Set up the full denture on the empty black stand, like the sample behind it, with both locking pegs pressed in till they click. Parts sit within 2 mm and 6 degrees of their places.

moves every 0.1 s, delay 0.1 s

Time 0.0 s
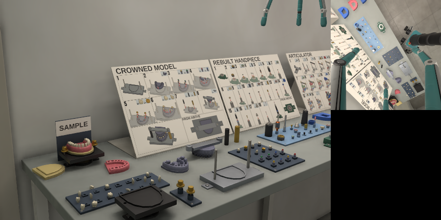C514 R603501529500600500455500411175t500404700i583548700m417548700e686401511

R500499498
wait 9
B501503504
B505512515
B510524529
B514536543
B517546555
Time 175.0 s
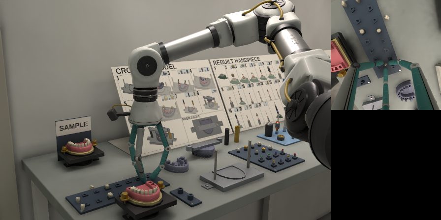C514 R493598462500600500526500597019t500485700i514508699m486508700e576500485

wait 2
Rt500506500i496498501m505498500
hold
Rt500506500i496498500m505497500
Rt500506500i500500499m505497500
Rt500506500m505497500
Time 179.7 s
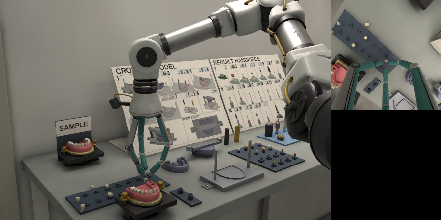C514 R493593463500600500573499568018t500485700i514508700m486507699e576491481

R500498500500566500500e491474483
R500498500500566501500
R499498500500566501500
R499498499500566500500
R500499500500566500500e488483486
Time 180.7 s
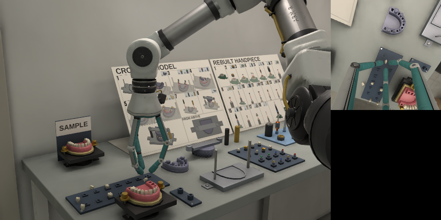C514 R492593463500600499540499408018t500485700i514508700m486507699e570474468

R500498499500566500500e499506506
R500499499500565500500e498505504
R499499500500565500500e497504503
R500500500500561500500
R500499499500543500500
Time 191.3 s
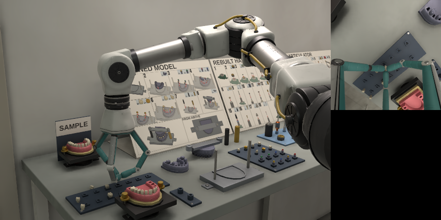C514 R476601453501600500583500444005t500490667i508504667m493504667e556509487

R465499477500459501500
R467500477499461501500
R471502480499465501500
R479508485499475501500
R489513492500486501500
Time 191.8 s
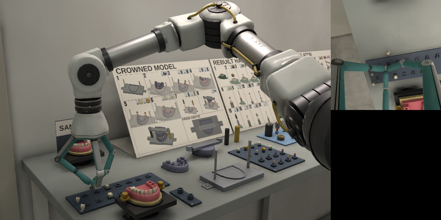C514 R461601444501600500600499499005t500490667i508504667m493504667e539502479

R497511497t500502499i498498499m501499500
R500506499
hold
R501499499
hold
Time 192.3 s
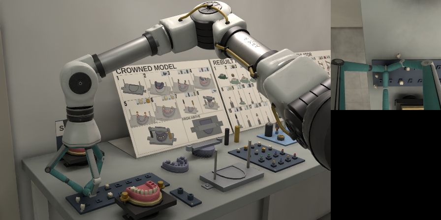C514 R458605442500600500599500511004t500491666i508504668m493503667e535502477

hold
R502500498500503500500
R503501498500505500500
R503502498500505500500
hold
hold
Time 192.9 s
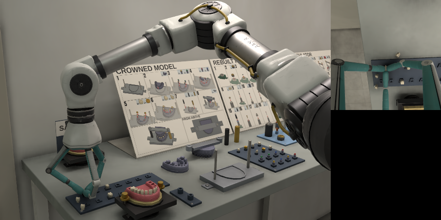C514 R458606442500600500600500507004t500491666i508504668m493503667e535502477

R501500499500501500500
hold
R501499499
Ri497498498m502500500
hold
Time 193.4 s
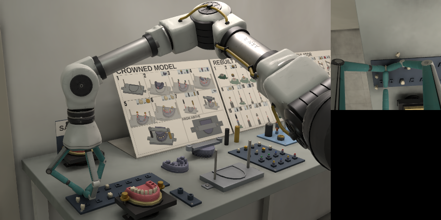C514 R458606442500600500600500505004t500491666i508504668m493503667e535502477

Rt500501500i498499499m501500500
Rt500501500i500500501m500500499
Rt500499500i501501500m499500500
Rt500498500i502501500m498501500
Rt500497500i502501499m497501500
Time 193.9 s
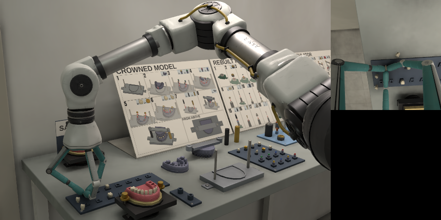C514 R458606442500600500600500505006t500491666i509505668m493504667e535502477

Rt500496500i503501500m497502500
Rt500496500i504502500m495503500
Rt500497501i503502500
Rt500498501
Rm499501500
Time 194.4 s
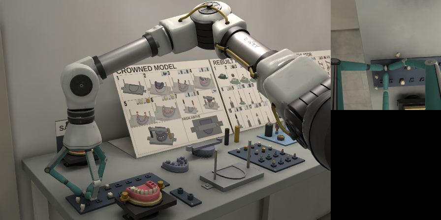C514 R458606442500600500600500505017t500485667i513507668m487507667e535502477

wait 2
R501485499
R501472499
R501461499
R502459499
R501459499
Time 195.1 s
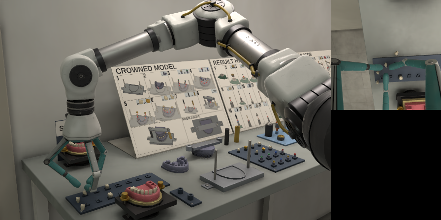C514 R458599442500600500600500505018t500485667i513508668m486508668e537500477

R501459499500500500500e507493500
R501458499
R501461499
R501471499
hold
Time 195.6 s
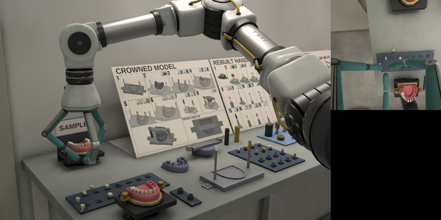C514 R458583442500600500600500505018t500485667i513508668m486508668e540496476

hold
hold
hold
Rt500496504i503502504m498502504
Rt500479519i517510519m484509519
Rt500451531i542524531m459524531
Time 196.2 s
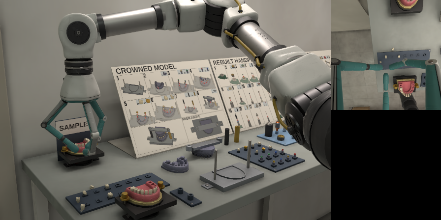C514 R458579442500600500600500505020t500483669i514508669m486508669e541494476

Rt500435524i552530525m448530525
Rt500448510i542525511m457525511
Ri524514501m476514501
Rt500491499i513508498m487507498
hold
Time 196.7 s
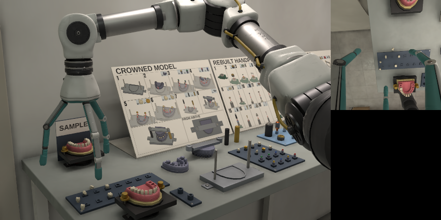C514 R458579442500600500600500505168t500406700i577545701m423545701e541494476

hold
R500498500496499497500t500505500i495497500m505497500
R499498501492497493500t500511500i489494500m511494500
R498499503489496490500t500512500i489494500m511494500
R497500503488496489500t500511500i490494500m510494500
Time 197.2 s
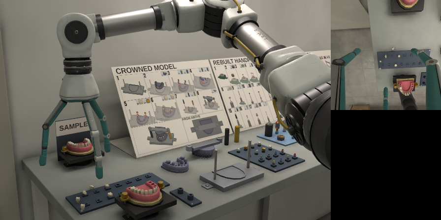C514 R458579442503600496600497507164t500410700i576544700m424544700e540495476

R497499503487496489500t500512500i490494500m511494500
R498499503487496489500t500511500i490494500m511494500
R498499503487496489500t500511500i490494500m511494500
R498500503487496489500t500512500i490494500m511494500
R498500503487496490500t500511500i490494500m511494500
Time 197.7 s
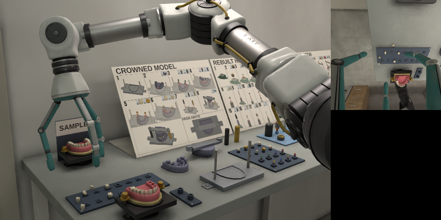C514 R458579442520596479597483514125t500430700i560535699m442534699e532499474

R498500503487496490500t500511500i490494500m511494500
R498500502487497490500t500512500i490494500m510494500
R498500502487497490500t500512500i490494500m510494500
R498501502487497490500t500512500i490494500m510494500
R499501502487497490500t500512500i490494500m510494500
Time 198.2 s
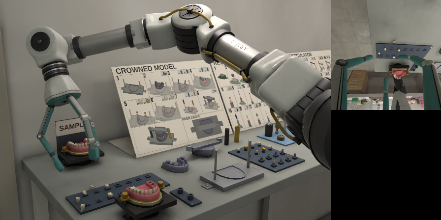C514 R457579443535586463593472524086t500450700i543525699m459524699e522505471

R499501502486497490500t500512500i490494500m510494500
R499501502487497491500t500512500i490494500m510494500
R500500501491498494500t500512500i490494500m510494500
R501499500495499497500t500513500i490494500m510494500
Rt500513500i489494500m510494500
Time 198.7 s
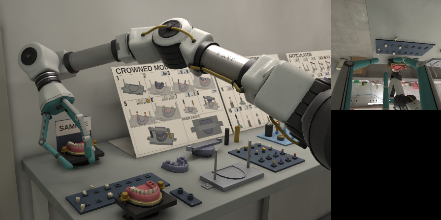C514 R457579443548572450588465534047t500470700i527516700m475515699e512513466

Rt500506500i490494500m509495500
Rt500506500i496498500m504497500
Ri496498500m503498500
Rt500507498i494496498m506496498
Rt500501500i498499500m501500500
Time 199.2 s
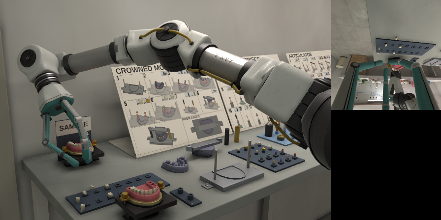C514 R457579443548571448587465534020t500484700i515509700m486508699e512514466

R503499498
hold
Rt500499500
hold
hold
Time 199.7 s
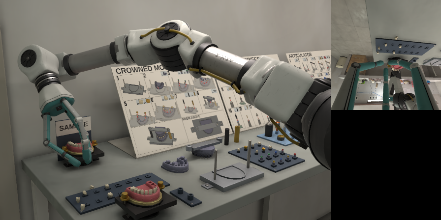C514 R457579443549571449587465534017t500485700i513508699m487508699e512514466

R502513499e492503495
R502527499e490507494
R502539499
R501540499
R502528499
R502514499
